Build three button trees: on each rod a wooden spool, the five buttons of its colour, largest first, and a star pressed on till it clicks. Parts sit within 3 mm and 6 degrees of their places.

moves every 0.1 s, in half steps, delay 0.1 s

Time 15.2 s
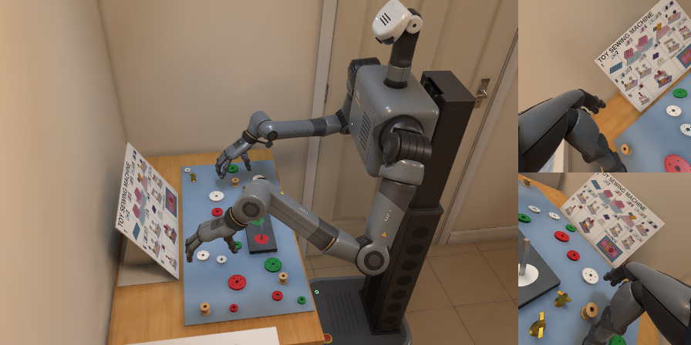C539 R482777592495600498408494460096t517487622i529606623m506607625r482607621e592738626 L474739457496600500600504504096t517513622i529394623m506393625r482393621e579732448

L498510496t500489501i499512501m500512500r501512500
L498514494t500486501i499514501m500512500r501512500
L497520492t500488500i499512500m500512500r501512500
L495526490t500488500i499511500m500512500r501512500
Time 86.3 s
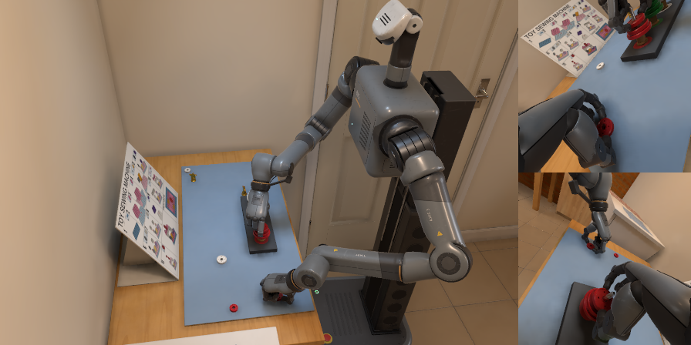C539 R507777515500600500476500403021t517520607i526572609m506544566r487541558e562737611 L520795459500600500593500463016t517477607i526432608m506456572r487460564e623716430

Rt500499500i500501500r500499500 L500486500m500500497r500500497
Rt500499500i500502500r500499500 L500472504m500500497r500500497
R500498502t500498500i500502500 L497460514
R500486502t500497500i500503500 L491452537t500498500m500500497r500499498
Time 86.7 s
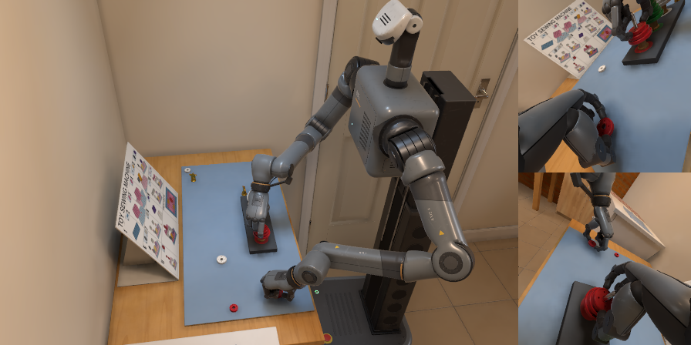C539 R507778515500600500476500403023t517519608i526574609m506544566r487541558e562737611 L520791460500600500593500463016t517476607i526432609m506456569r487460561e623715429

R500470500t501501500i500499500m500500509r500499509 L487450559
R500450502t501505499i500496499m500500508r500499507 L484454575
R496438506500504500500t501506499i500494498m500500502r500500502 L482458583m500499499r500499498
R482444523500514500500t500503500i500497500m500500503r500500502 L481460587
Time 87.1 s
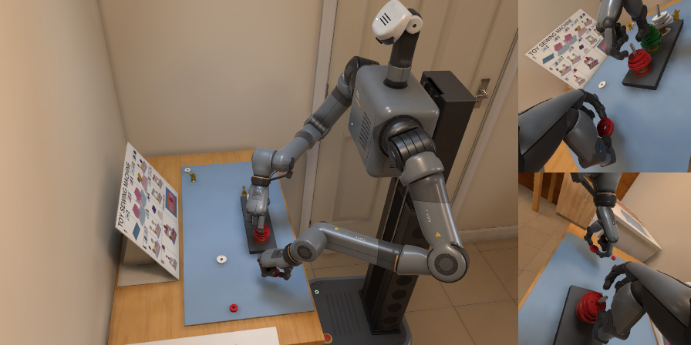C539 R507770515500600500475500403021t518521607i526572609m506544573r487540565e561737611 L517781473500600500593500463016t517476608i526432609m506456566r487459559e622718431

R467460544500522500500t500499500i500499500m500500502r500500502 L481458585
R453482565500528500500t499498501i500500501m500500503r500500503 L481458585
R442500578500532500500i500499500e520500526 L481460585
R439510584500534500500t500502500i500497500m500500498r500500499 L481462585
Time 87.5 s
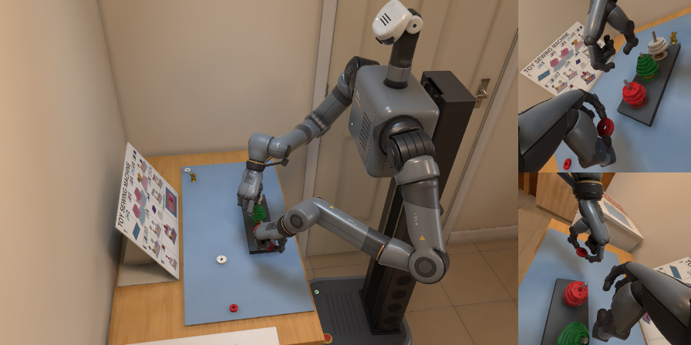C539 R498763526500600500458500409019t517521608i526570609m506544575r487540566e561736615 L513771492500600500593500463016t517476608i526432609m506455566r487458558e614727437

R437516583500534500500t500501500i500499500m500501500r500500501 L482462583
R437518583500534500500t500501500i500501501m500500501 L484468577
R437518583502534500500r500500501 L487478567
R437518585502536500500i500501500 L491496545
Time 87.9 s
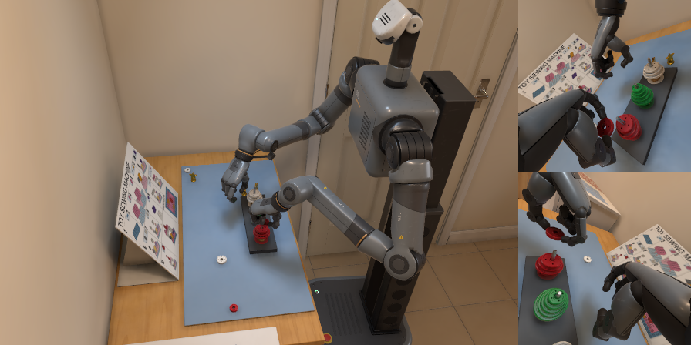C539 R484766545501600499436500423018t517522608i526569609m506544575r487540567e566735620 L509764510500600500593500463016t517476608i526432609m506455566r487458558e602734446

R439518584500534502500 L496512524
R439518584502534502500 L499514510
R440518582502534500500 L500510500
R437518583500534500500 L500506498
